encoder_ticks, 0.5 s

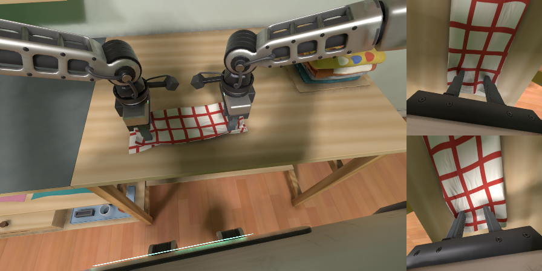R joints 88 36 -111 103 -98 68 -19, 416 -140 815, 1 0 -100, 100 -3 1, 41. L joints 95 22 -120 97 -90 61 -18, 426 82 815, 1 0 -100, -100 3 -1, 44. Torso joints 396. Base. Head -10 58. Camera 107 -12 1254, 52 -9 -85, -17 -98 0
3046,2456,780,3223,937,2824,1829,41,3124,2298,680,3149,1027,2745,1844,44,396,0,0,2048,1934,2708

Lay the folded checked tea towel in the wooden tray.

3040,2453,776,3215,937,2822,1825,42,3119,2298,679,3144,1027,2742,1840,44,395,-79,4,1996,1934,2708
